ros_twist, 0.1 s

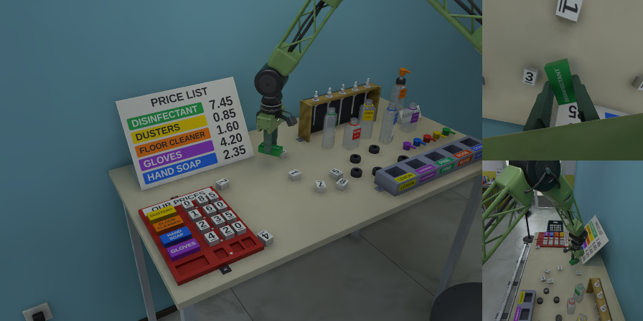R 853 -151 882, -1 0 -100, 35 94 0, 32. Base. Camera 787 985 1540, 12 -84 -52, -99 -13 -2

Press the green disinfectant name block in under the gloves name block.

twist: {linear: {x: 0.036, y: 0.229, z: -0.002}, angular: {x: -0.01, y: 0.00, z: 0.53}}
gripper: {position: 0.000}
cmd_vel: {linear: {x: 0.000, y: 0.000}, angular: {z: 0.00}}
